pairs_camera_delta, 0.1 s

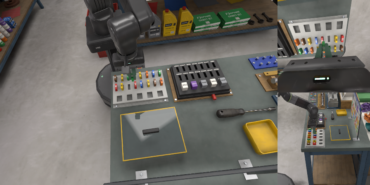R -28 -69 621, 9 51 86, -99 12 3, 8. Base. Camera 588, -9 -51 -86

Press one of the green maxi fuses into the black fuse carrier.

position x=+51 y=-11 z=-9 rotation rx=+0.1 ry=+0.0 rz=+0.0 grip=-8 | base forward=+0 left=+0 turn_left=+0.0
